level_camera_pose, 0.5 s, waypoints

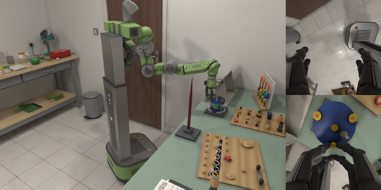R 494 695 1464, 0 100 0, 0 0 -100, 12, tips 18 -14 146, 18 14 146, -18 6 146, -18 -4 145. L -348 696 2166, 0 100 0, 48 0 -88, 126, tips 18 74 147, 18 -74 147, -18 -74 147, -18 74 147. Base. Camera 820, -1 41 91, 100 3 0
R623674616500600500500500400012t500500500i500500500m500500500r500500500 L413674791500600500548500412126t500500500i500500500m500500500r500500500 B500500500

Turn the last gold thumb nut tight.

R624674617500600500485500401000t501523489i500469483m500470481r500530480
